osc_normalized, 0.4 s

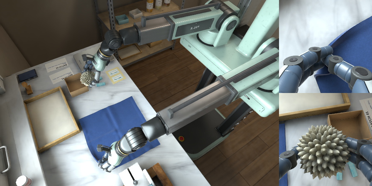R 720 -287 142, 55 -16 -82, -17 -98 8, 64, tips 0 -45 145, 12 36 146, -12 37 146. L 832 79 39, 54 -18 -82, -53 -83 -16, 0, tips 0 2 145, 12 3 145, -12 -8 146. Camera 808 304 810, -31 -48 -82, -85 52 2

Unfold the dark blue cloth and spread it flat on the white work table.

[0.000, 0.000, 0.000, 0.000, 0.000, 0.000, 0.22, 0.000, 0.000, 0.000, 0.000, 0.000, 0.000, 0.000, 0.000, 0.000, 0.003, 0.003, -0.005, 0.000, 0.000, 0.000, 0.56, 0.000, 0.283, 0.102, 0.000, -0.252, 0.068, 0.000, -0.247, 0.060]
